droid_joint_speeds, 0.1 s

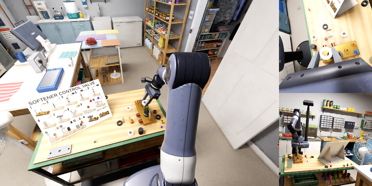R joints 17 38 81 27 74 59, 512 -35 205, -3 47 -88, 100 6 0, 40. Torso joints 578. Base. Camera 21 132 759, 71 -19 -68, -25 -97 0

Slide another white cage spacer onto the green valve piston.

[0.07, 0.21, -0.07, 0.00, -0.10, -0.13, 0.99, 0.001, 0.000, 0.000, 0.00]
